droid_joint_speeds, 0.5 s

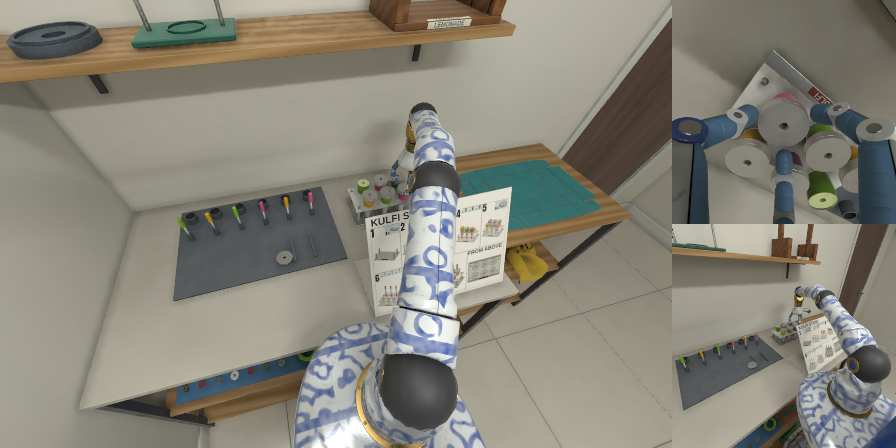R joints 27 66 10 36 -10 79 -122, 646 -270 124, -1 -1 -100, -18 98 -1, 54, tips 0 -35 147, 32 18 147, -29 17 147. Torso joints 594. Base. Head -14 50. Camera 15 133 764, 62 -15 -77, -23 -97 0

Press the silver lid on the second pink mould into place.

[0.01, -0.05, 0.01, 0.04, 0.01, -0.01, -0.01, 0.59, 0.000, 0.000, 0.000, 0.000, 0.000, 0.000, 0.000, 0.000, 0.000, 0.000, 0.000, 0.000, 0.000, 0.00, 0.00]
